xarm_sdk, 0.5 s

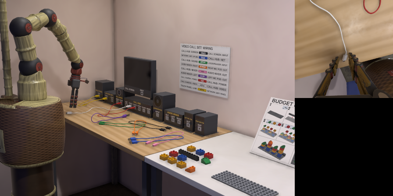R 411 204 874, -13 8 -99, -36 -93 -3, 34. Base. Camera -859 -1937 1451, 66 72 -21, 74 -68 0
arm.set_servo_cartesian([410.5, 204.4, 873.7, -178.4, 8.4, -21.0])
arm.set_gripper_position(220)
base.move(0.0, 0.0, 0.0)

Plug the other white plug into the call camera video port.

arm.set_servo_cartesian([389.1, 186.7, 869.6, -164.5, 8.4, -34.1])
base.move(0.1, 0.0, 0.0)
